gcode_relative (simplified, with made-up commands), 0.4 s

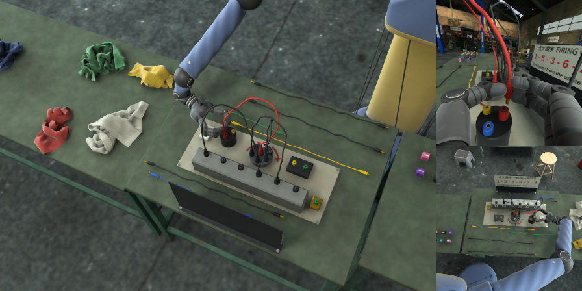R 760 -600 1008, 25 96 -7, 97 -25 5, 6, tips 0 -16 158, 15 12 160, -15 14 160. Base. Camera 1499 -17 2623, -36 -31 -88, -50 86 -9

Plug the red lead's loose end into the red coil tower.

G91 G1 X-0.1 Y-0.1 Z-0.3 A0.2 B0.0 C0.0 S0.0
M100 (base) 0.1 0.0 0.0
